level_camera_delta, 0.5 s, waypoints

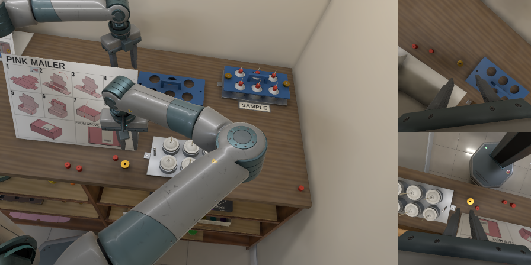R -130 833 472, 0 100 0, -100 0 -2, 28. L -185 818 794, 0 100 0, 75 0 66, 67. Base. Camera 950, 10 84 54, 99 -12 0

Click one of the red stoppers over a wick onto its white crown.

R442560506500479500500 B500499500
